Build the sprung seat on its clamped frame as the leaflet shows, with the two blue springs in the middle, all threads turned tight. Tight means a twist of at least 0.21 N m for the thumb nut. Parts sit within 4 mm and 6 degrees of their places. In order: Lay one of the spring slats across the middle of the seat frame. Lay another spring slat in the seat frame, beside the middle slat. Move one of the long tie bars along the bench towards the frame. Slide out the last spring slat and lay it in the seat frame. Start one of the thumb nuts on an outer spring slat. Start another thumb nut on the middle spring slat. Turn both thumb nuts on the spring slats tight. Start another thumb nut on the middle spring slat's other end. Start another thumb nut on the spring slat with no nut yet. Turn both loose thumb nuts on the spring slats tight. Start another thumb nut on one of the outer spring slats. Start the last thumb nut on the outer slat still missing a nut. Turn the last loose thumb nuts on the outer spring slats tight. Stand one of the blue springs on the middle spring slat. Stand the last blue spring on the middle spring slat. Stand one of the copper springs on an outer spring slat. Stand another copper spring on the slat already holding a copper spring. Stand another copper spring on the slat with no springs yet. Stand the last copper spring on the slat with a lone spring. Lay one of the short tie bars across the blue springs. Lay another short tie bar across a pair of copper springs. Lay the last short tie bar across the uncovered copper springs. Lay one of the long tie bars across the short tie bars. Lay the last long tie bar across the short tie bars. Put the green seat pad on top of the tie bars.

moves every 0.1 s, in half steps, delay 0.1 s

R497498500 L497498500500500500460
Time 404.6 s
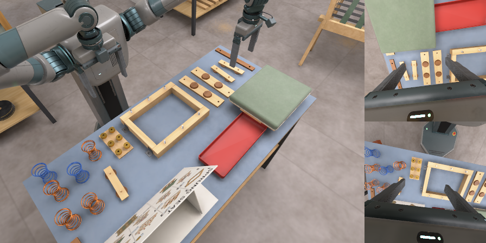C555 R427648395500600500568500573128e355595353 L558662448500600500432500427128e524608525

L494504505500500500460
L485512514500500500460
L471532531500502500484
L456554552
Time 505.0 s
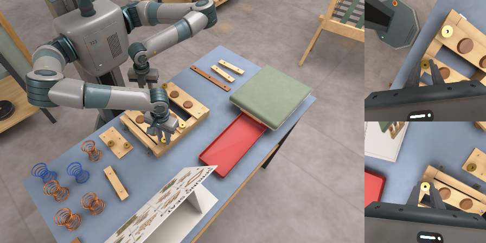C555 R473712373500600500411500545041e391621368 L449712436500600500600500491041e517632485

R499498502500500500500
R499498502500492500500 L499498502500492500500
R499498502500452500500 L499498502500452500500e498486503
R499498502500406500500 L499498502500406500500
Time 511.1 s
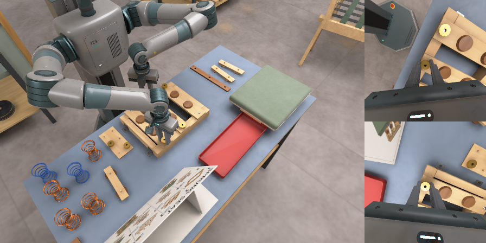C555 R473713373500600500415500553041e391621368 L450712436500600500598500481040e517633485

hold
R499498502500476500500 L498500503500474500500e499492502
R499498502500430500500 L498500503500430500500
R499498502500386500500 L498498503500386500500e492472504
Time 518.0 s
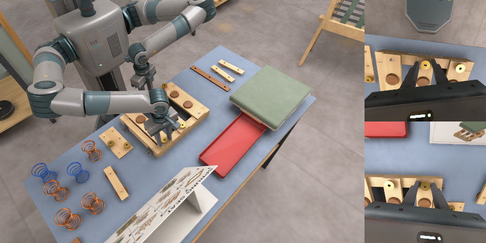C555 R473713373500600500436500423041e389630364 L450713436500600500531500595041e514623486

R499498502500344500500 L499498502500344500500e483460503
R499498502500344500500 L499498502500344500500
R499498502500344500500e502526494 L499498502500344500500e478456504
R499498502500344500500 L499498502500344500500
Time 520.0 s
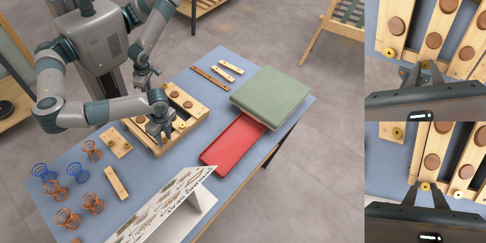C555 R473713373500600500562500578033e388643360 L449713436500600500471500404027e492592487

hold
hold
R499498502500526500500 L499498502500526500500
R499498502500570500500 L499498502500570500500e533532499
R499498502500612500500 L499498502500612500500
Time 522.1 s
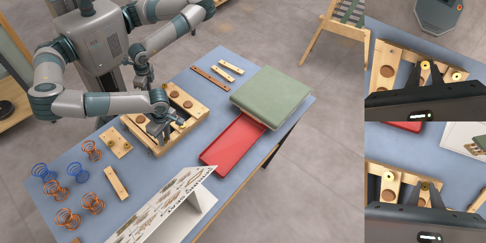C555 R473713373500600500424500435027e390629364 L449713436500600500547500588027e515626486

R498500503500658500500 L500498500500658500500
R498500503500654500500 L500498500500654500500e512540496
R499500502500636500500 L500498500498634499500
R499498502500612500500 L500498500498612499500
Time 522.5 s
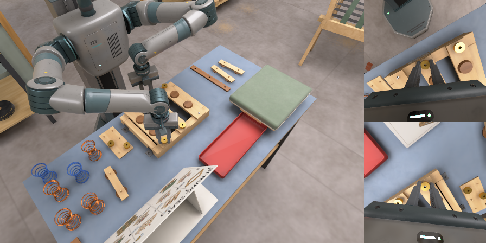C555 R473713373500600500401500516027e390624366 L449713436500600500598500522027e517631485

R499498502500586500500e512482514 L500498500498586499500
R499498502500568500500 L500498500500568500500
R499498502500552500500 L499498502500552500500
R499498502500538500500 L499498502498540499500e503504502
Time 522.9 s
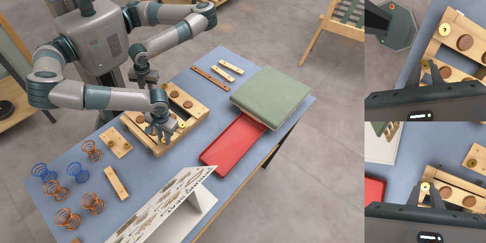C555 R473713373500600500420500559027e391621368 L449713436500600500597500475027e517635485

R499498502500526500500 L499498502498526499500
hold
L499498502500508500500
hold
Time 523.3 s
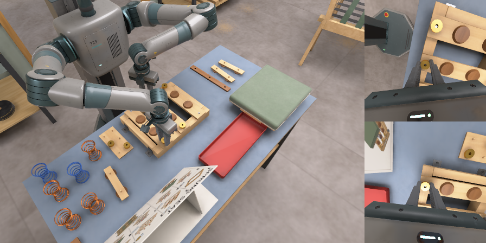C555 R473713373500600500428500569027e391621368 L449713436500600500593500463027e517634485

hold
hold
R499498502500502500514
hold
hold
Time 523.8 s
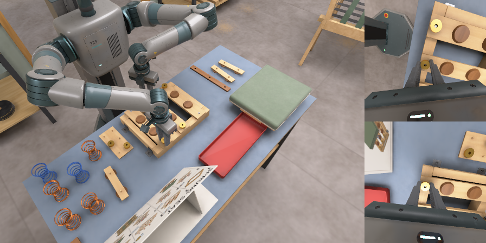C555 R473713373500600500428500570041e391621368 L449713436500600500592500462027e517634485

hold
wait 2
R500494503
R500480503
R498454503
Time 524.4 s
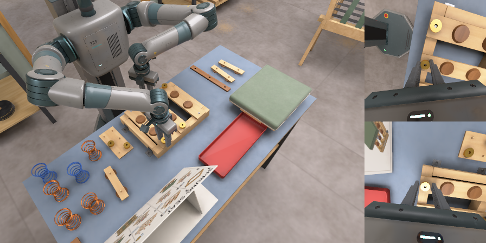C555 R473713373500600500429500570041e391620368 L449713436500600500592500462027e517634485

R492416501498494499500
R480382498498482499500 L499498502500502500514
R457360494500458500500
R429360489499432502500
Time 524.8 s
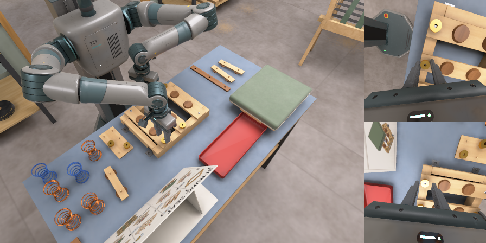C555 R471700373500600500425500566041e386613369 L450713436500600500592500461041e517634485

R399380483499402502500
R375408476499380502500 L499494502
R358440473502364501500e366510457 L499482502
R351464471502356501500 L498466496500494500500
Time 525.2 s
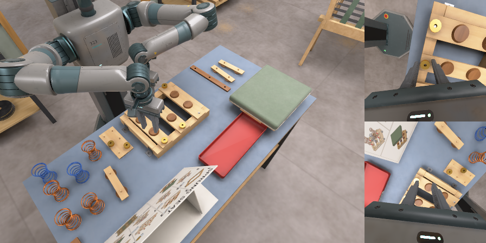C555 R456682370500600499402501520041e368610365 L449713436500600500592500461041e517634485

R349484472500350503500 L495444487500484500500
R346498472499350502500 L489430470500464500500
R348504473499350502500e361560471 L479426443500436500500e459444471
R350508473500354503500e363562479 L470434418500406500500e440440453
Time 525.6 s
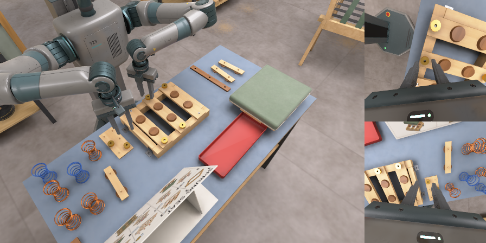C555 R432679365501600499418500442041e344617359 L449705433500600500596500471041e514628484

R353508472500354503500e367562487 L463452393500380500500e426444435
R353510472500356503500e369564496 L459470381500366500500e415454426
R356510475500358503500e371566502 L458488375498360499500e409466421
R358510476499360502500e375566510 L458498375498358499500e404476420
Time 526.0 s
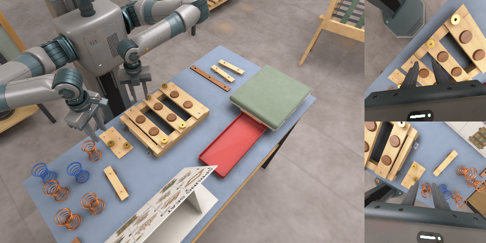C555 R409680360501600500484500401041e322627357 L443697416499600501594500534041e502619473

R364506478499362502500e382566518 L459508378498360499500e402486421
R367506477499366502500e388564524 L459514378498362499500e400494423
R374506477500374503500e398560526 L460526376498362499500e396508419
R383506479500384503500e409556529 L458540372497358498500e389522417
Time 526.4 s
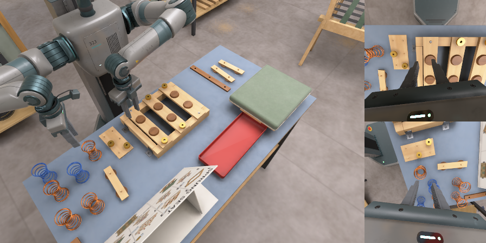C555 R387682356501600499556499417041e303637361 L436698396500600501544499590041e486617460

R404504484500404503500e428544525 L462560383497370498500e396540422
R429502489499428502500 L468576404497390498500e409552431
R456500496499454502500 L478578433496422499500e436552448
L489570460497452500500e461546465
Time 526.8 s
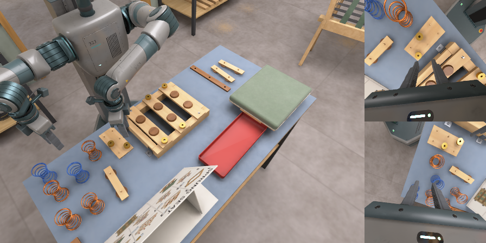C555 R372683353501600500590499456041e292644365 L430708378500600501476499597041e471624449

L495550482497476500500e481532479
Le492520490
hold
hold
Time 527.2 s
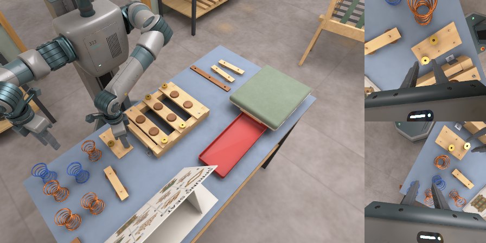C555 R370683353500600500592500462041e292644365 L429716374500600500462500592041e469627447

hold
L500498503500498500500
L500494503500488500500
L500490503500472500500
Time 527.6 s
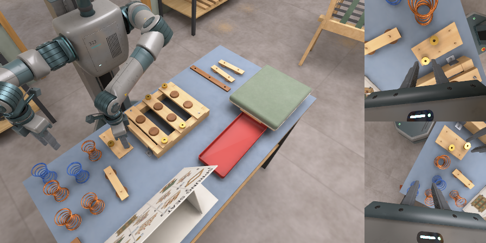C555 R370683353500600500592500462041e292644365 L429716374500600500461500592041e469627447

L500480503498442499500
L499474504498414499500e480470503
L499478504500400500500e476468503
L499490504500400500500e481484499
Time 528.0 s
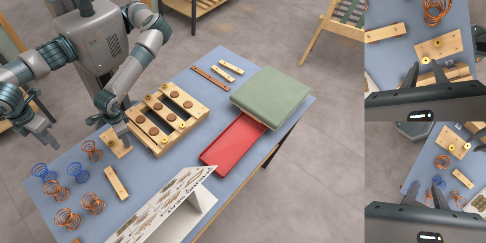C555 R370683353500600500592500462041e292644365 L429713374500600500434500575041e467623448

L498514503500420500500e495514494
L500534503500446500500
L500552503500472500500
L500560503500488500500e509552484
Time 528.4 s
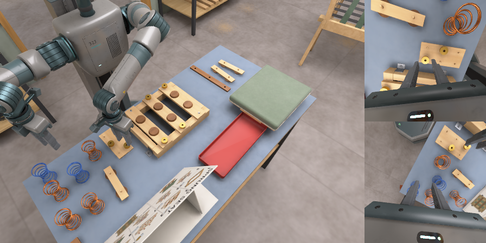C555 R370683353500600500592500462041e292644365 L429716374500600500409500541041e467625447

L498554503e512554486
L498542503e511548488
L500524503
L500510503500500500473
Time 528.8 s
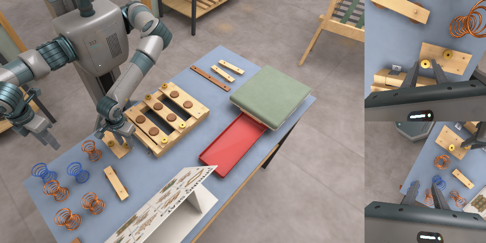C555 R370683352500600500592500462041e292644365 L429724374500600500408500539041e469632445

hold
hold
hold
hold
hold
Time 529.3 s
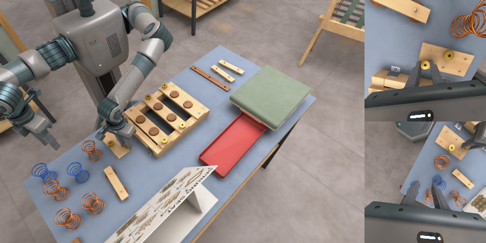C555 R370683353500600500592500462041e292644365 L429725374500600500408500539027e469632445

L500496503
L500486503
R502496504 L500470503
R509496509500494500500 L504454505500496500500
R523494516500488500500 L507440507500492500500
R546490532500474500500 L522426513500478500500
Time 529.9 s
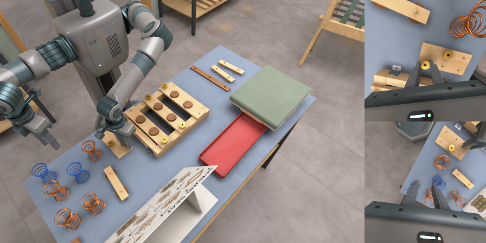C555 R371683353500600500593500463041e293643364 L429721374500600500407500538027e469629446

R570486547500460500500 L541412522500462500500e521442532
R597486564500444500500 L571404535500434500500e539426552
R618490576500434500500 L598404549499410502500e553418564
R624504580500430500500 L619414560499386502500e562418575
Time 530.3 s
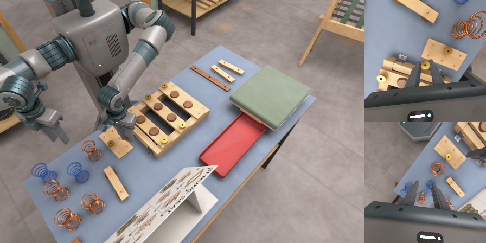C555 R382681360500600500599500484041e304637360 L436708377500600500401500515027e475618454

R623520579500432500500 L635424566500372500500e562422583
R607546570500438500500 L643436569502364501500e558428585
R591570559501448498500 L646444571502360501500e553436584
R570602547501460498500 L649452570502358501500e561452584
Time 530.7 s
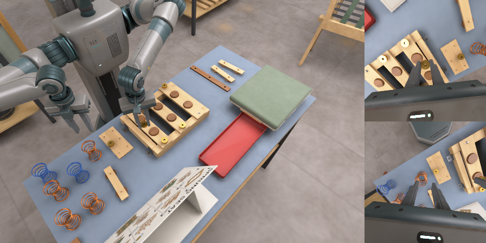C555 R401685371499600499598501521041e322633355 L458696387500600499414500448027e485605468

R553626535501470498500 L649458573500356500500e569472586
R534634524501480498500 L650462572500354500500e578490584
R518626515 L652468573500354500500e582506582
R506598509 L652476573500356500500e582518578
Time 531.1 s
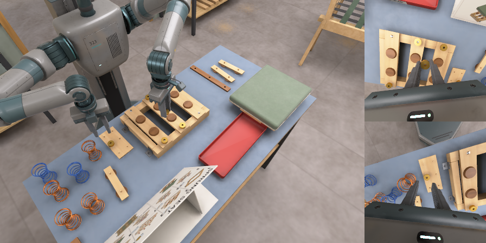C555 R410704376499600500593501537041e329640352 L481689398500600499477499403027e497601482

R501570506 L647490572500360500500e574522572
R498538503 L630516565500374500500e568534560
R499518502 L608546554500394500500e559542544
L576576539501426498500e548552522
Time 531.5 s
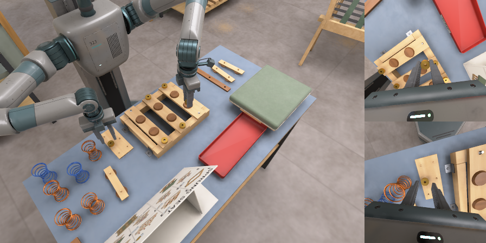C555 R410716377500600500592500538041e329645352 L504689409500600499549500413027e508605494

L547596523501454498500e537552504
L524588512e524546490
L510568507500490500500e515534489
L502538504
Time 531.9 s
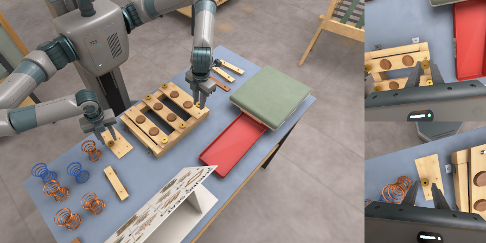C555 R410716377500600500593500538041e329645352 L512703412500600500570500429027e513612494

hold
hold
hold
hold
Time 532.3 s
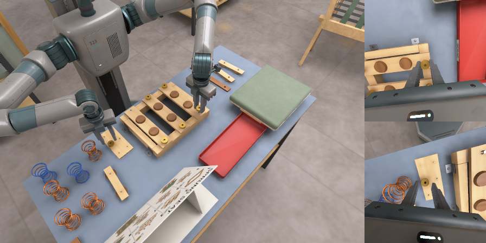C555 R410716377500600500593500538041e329645352 L512707412500600500571500430027e514613494

R500506503
R500518503
R498532503
R498542503
R498540503
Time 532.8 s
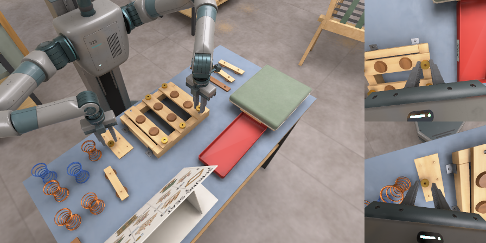C555 R410721377500600500593500538041e329647351 L512707412500600500571500430027e514613494

R499532502
R500518503
R500508503498500499473
hold
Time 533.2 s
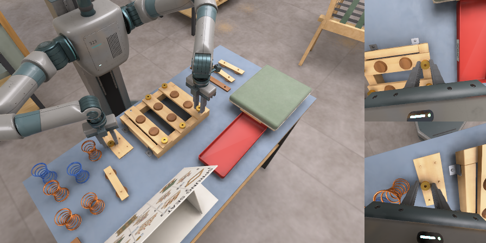C555 R410725377500600500593500538041e329649351 L512707412500600500571500430027e514613494

hold
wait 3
R500496503
R500484503
R500470503
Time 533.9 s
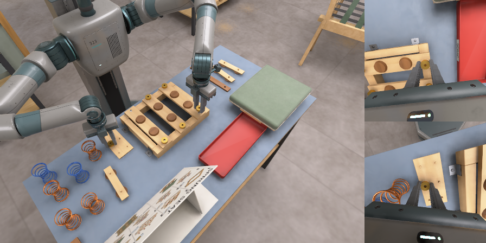C555 R410725377500600500593500538027e329649351 L512707412500600500571500430027e514613494

R502450504500498500500
R501432508500494500500e508462506
R508408520500480500500
R516388536499464502500
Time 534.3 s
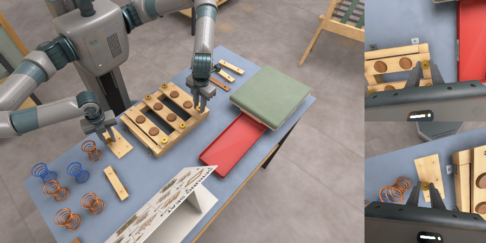C555 R410715378500600500591500541027e329644352 L512707412500600500571500430027e514613494

R531378561499438502500
R541378585500414503500
R550394606500392503500e601434510
R556414618502378501500e614440515
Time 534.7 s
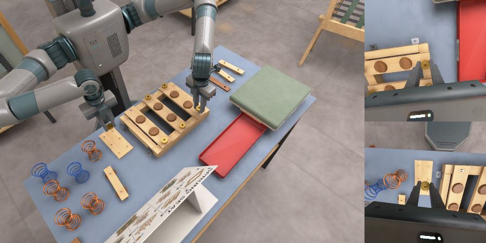C555 R416697389500600499567500574027e340634353 L512706412500600500571500430027e514613494

R558444622502374501500
R557472621502376501500
R550508609502388501500
R544538594501404498500e608524510
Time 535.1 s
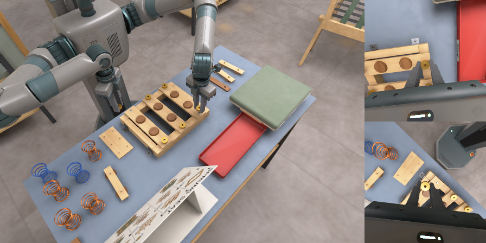C555 R425690407499600499506501600027e360629355 L512707412500600500571500430027e514613494

R532566569501428498500e583540504
R520582548501452498500e559548500
R510578527501474498500
R504562515501488498500
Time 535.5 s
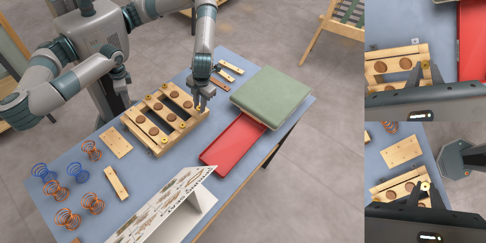C555 R430702416499600500473500596027e371635356 L512707412500600500571500430027e514613494

R501536506
R499516504500498500500
hold
R499500502
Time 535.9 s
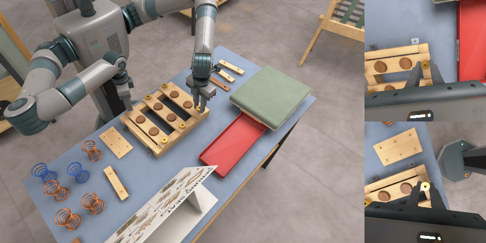C555 R430707417500600500471500596027e372638355 L512707412500600500571500430027e514613494

hold
hold
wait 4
R497510500 L499506502
R497522500 L499514502
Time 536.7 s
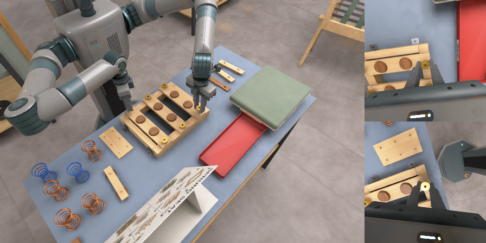C555 R430707417500600500471500596027e372638355 L512707412500600500571500430027e514613494

R497530500 L499522502
R498528499 L499524502
R499520502 L499524502
R499510502 L498520503
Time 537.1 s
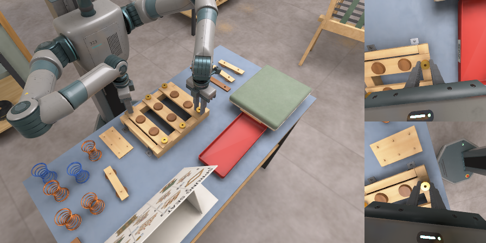C555 R430712417500600500471500596027e373642355 L512711412500600500571500430027e514615493

L498512503
R497502500500508500500 L499506502500508500500
R497502500500546500500 L500502503500546500500
R497502500500590500500e497488500 L500502503500590500500e514528500
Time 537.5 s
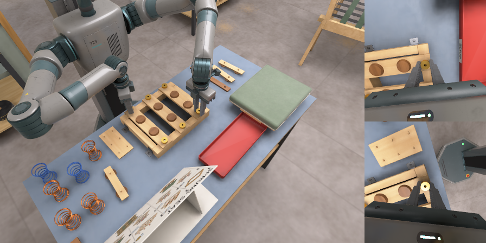C555 R430712417500600500476500597027e373642354 L512712412500600500567500426027e515616493

R497502500500626500500 L500502503500626500500
R497502500500644500500e497478505 L500502503501644498500
R497502500500652500500 L500502503500650500500e521542505
R497502500500654500500 L500502503500652500500
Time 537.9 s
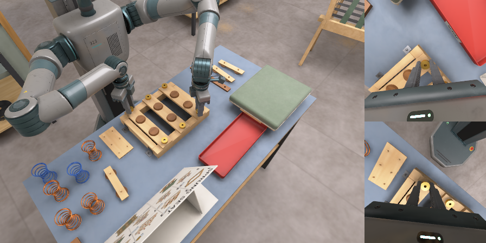C555 R430712417500600500546500589027e372638355 L512712412500600500502500400027e518621494

R497502500500654500500e499478504 L499502502498654499500e516538502
R497502500500654500500 L499502502498654499500
R497502500500654500500e498476506 L499502502498654499500
R497502500500654500500 L499502502498654499500
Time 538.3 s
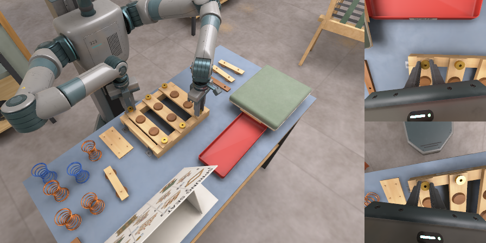C555 R430712417500600500597500525027e371634356 L512712412500600500427500432027e521627495

R497502500500654500500e500474507 L499502502500654500500e512534501
R497502500500656500500 L499502502501656498500
R497502500500658500500e500474507 L499502502500658497500e508530499
R497502500500660500500 L499502502498660499500
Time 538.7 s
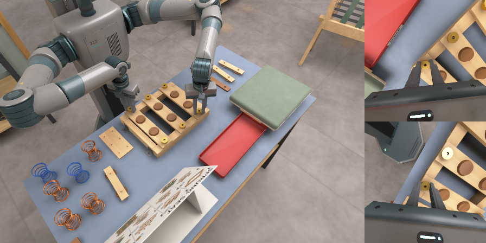C555 R430712417500600500583500444027e371630357 L512712412500600500400500509027e523631496

R497502500500662500500e500472510 L498502503498662499500e507528500
R497502500500662500500 L499500504500662500500
R497502500500660500500e499468512 L499500504498660499500
R497502500500658500500 L499500504498658499500
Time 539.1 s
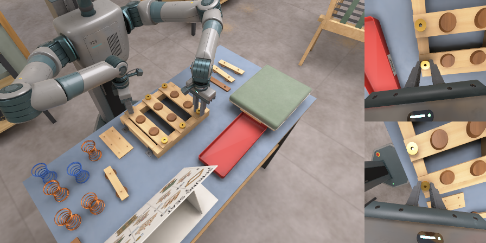C555 R430712417500600500511500401027e371625359 L512712412500600500443500582027e524635496

R497500500500656500500 L499500504498656499500e507526500
R497500500500654500500 L498500503498654499500
R497500500500654500500e501470513 L499500502500654497500e504518498
R497500500500654500500 L500500503498654499500
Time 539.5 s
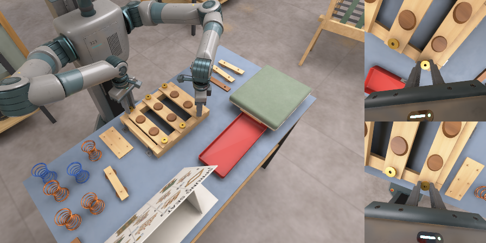C555 R430712417500600500433500426027e371620361 L512712412500600500524500597027e525639496

R497500500500640500500 L500498503498640499500
R497500500500598500500 L500498503500596500500
R497500500500554500500 L500498503500552500500
hold
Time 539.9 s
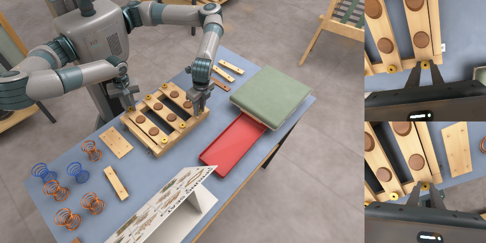C555 R430712417500600500403500478027e371616362 L512712412500600500576500566027e526641496

hold
hold
R497500500500502500514 L499498504500500500514
hold
